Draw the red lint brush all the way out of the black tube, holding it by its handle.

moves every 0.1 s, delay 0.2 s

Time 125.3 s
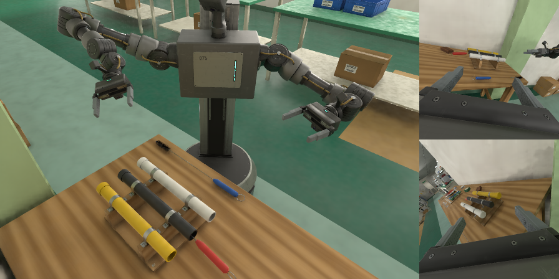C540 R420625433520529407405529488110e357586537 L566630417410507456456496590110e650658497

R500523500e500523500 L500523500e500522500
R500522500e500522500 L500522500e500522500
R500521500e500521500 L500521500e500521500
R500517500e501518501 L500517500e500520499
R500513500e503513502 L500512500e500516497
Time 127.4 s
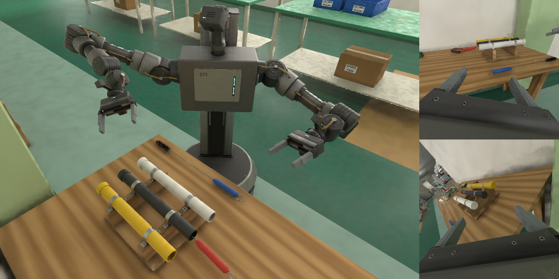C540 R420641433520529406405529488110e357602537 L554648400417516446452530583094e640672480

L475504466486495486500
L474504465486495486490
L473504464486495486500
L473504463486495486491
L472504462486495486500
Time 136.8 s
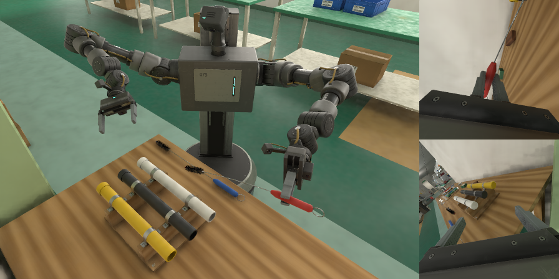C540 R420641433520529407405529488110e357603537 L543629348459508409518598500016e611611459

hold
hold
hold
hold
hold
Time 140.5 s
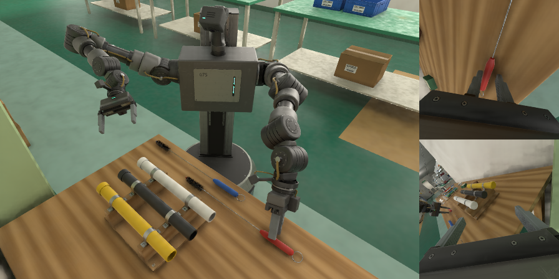C540 R419641433520529407405529488110e357603537 L544670349486585449554550568029e566614450

L507464515485500505500
L506464515484500505515
L505467515486500504500
L504474512489500503500
L503482508492500502500
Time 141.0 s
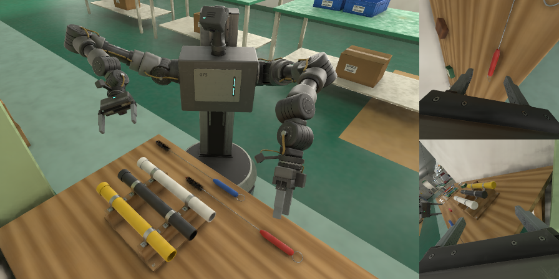C540 R420641433521529407405529488110e357603537 L548653357481570431550568554070e594597460

L502490505495501502500
L501495502
hold
hold
hold
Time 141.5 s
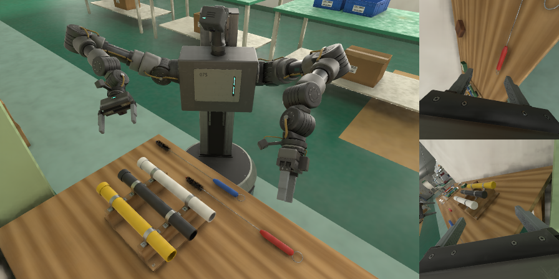C540 R420641433520529407405529488110e357603537 L549646360479561424548574547070e600595463

hold
hold
hold
hold
hold
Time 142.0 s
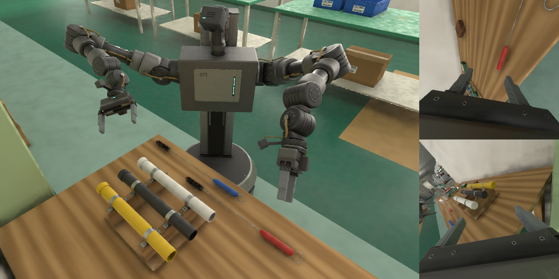C540 R420641433520529407405529488110e357603537 L549646360479562424548574547070e600595463

hold
hold
hold
hold
hold
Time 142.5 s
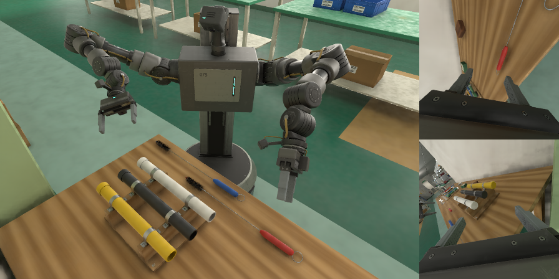C540 R420641433520529407405529488110e357603537 L549646360479562424548574547070e600595463

done
